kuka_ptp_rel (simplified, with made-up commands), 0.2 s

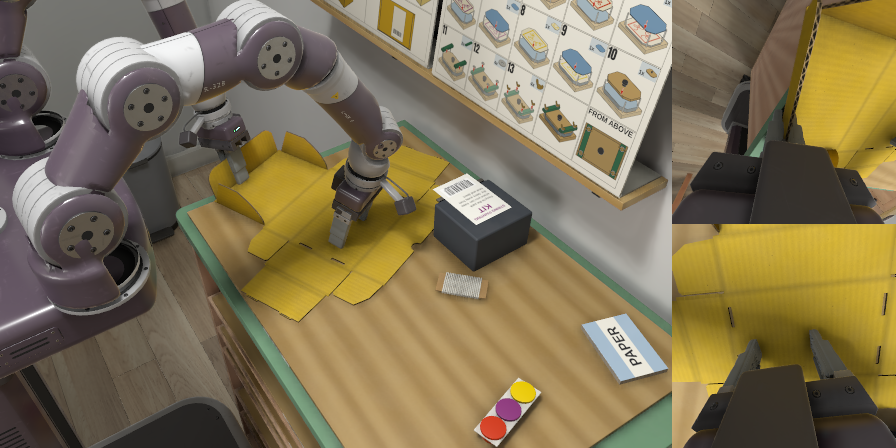R joints -4 42 36 68 22 42 -131, 478 -100 27, -13 24 -96, 88 47 0, 71. L joints 3 18 55 95 63 15 -42, 381 155 24, 10 -22 -97, 37 -90 24, 7. Torso joints 750. Base. Camera 44 -857 814, 35 66 -67, 85 -52 -6

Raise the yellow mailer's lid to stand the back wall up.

R: PTP_REL {A1 -0.13, A2 -0.87, A3 -0.45, A4 0.46, A5 -1.44, A6 0.42, A7 1.41}
R: GRIP(70.6)
L: PTP_REL {A1 0.68, A2 0.41, A3 -0.67, A4 0.81, A5 -1.18, A6 -0.61, A7 0.36}
L: GRIP(0.3)
